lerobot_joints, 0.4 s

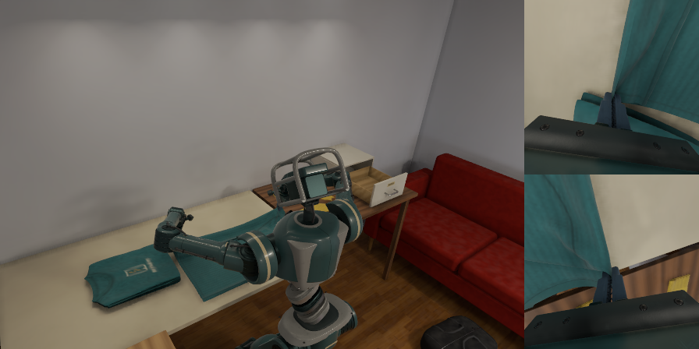R joints 97 47 -115 78 -89 59 -57, 590 -319 840, 25 0 -97, 97 -1 25, 4. L joints 97 46 -113 79 -91 59 -54, 591 304 841, 26 0 -96, -96 -1 -26, 4. Torso joints 338. Base. Camera -740 773 1944, 72 -52 -46, -57 -82 5
{"right_j1.pos": 97.4, "right_j2.pos": 46.5, "right_j3.pos": -115.1, "right_j4.pos": 78.5, "right_j5.pos": -89.3, "right_j6.pos": 59.1, "right_j7.pos": -56.5, "right_grip.pos": 4, "left_j1.pos": 96.5, "left_j2.pos": 45.5, "left_j3.pos": -113.5, "left_j4.pos": 79.5, "left_j5.pos": -91.1, "left_j6.pos": 59.5, "left_j7.pos": -54.1, "left_grip.pos": 3, "t1.pos": 337.7, "forward.pos": 0.0, "left.pos": 0.0, "turn_left.pos": 0.0}

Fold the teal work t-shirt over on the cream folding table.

{"right_j1.pos": 97.4, "right_j2.pos": 46.6, "right_j3.pos": -115.1, "right_j4.pos": 78.6, "right_j5.pos": -89.4, "right_j6.pos": 59.0, "right_j7.pos": -56.4, "right_grip.pos": 2, "left_j1.pos": 96.5, "left_j2.pos": 45.6, "left_j3.pos": -113.5, "left_j4.pos": 79.6, "left_j5.pos": -91.3, "left_j6.pos": 59.4, "left_j7.pos": -53.9, "left_grip.pos": 0, "t1.pos": 337.7, "forward.pos": 0.5, "left.pos": -0.7, "turn_left.pos": 0.0}
